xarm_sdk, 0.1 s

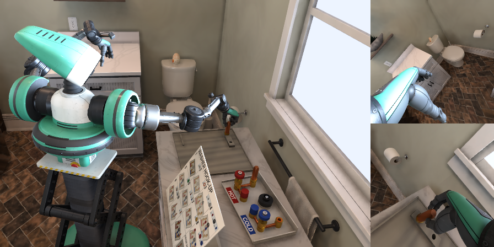R 580 -607 898, -1 0 -100, 67 -74 0, 21, tips 15 30 124, 23 66 125, 6 65 125, -10 40 66, -22 39 59. L 490 83 1237, 0 0 -100, -100 0 0, 96, tips 15 12 123, 21 -106 124, 4 -106 125, -13 -107 122, -28 -104 102. Base. Camera -918 -646 1884, 81 16 -56, 22 -97 4
right.set_servo_cartesian([580.4, -606.9, 898.3, -179.8, 0.6, 42.4])
right.set_gripper_position(185)
right.move_thumb(15.2, 29.6, 123.9)
right.move_index(23.3, 65.7, 125.2)
right.move_middle(5.9, 65.2, 125.0)
right.move_ring(-9.7, 40.0, 65.5)
right.move_little(-21.6, 39.4, 59.4)
left.set_servo_cartesian([489.6, 82.7, 1237.2, 179.9, -0.1, -90.0])
left.set_gripper_position(850)
left.move_thumb(15.1, 12.0, 123.1)
left.move_index(21.1, -105.7, 124.2)
left.move_middle(4.0, -106.2, 125.3)
left.move_ring(-12.5, -106.9, 121.6)
left.move_little(-28.1, -104.4, 102.2)
base.move(0.0, 0.0, 0.0)

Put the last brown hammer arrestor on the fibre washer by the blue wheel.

right.set_servo_cartesian([580.5, -607.1, 898.2, -179.8, 0.6, 42.4])
right.set_gripper_position(23)
right.move_thumb(18.1, 53.0, 115.1)
right.move_index(22.3, 54.7, 121.2)
right.move_middle(5.9, 55.3, 120.1)
right.move_ring(-9.7, 40.2, 63.0)
right.move_little(-20.6, 39.4, 57.3)
left.set_servo_cartesian([489.5, 82.6, 1237.2, 179.9, -0.1, -90.0])
